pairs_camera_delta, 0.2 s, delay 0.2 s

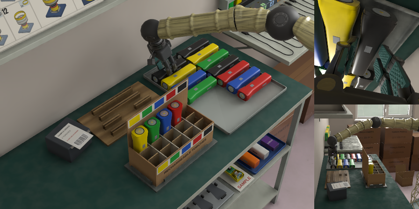R 40 -158 1987, 26 52 82, -70 -49 53, 44. Base. Camera 2108, -1 -72 -69

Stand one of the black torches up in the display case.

position x=+0 y=+14 z=+12 | base forward=+0 left=+0 turn_left=+0.0
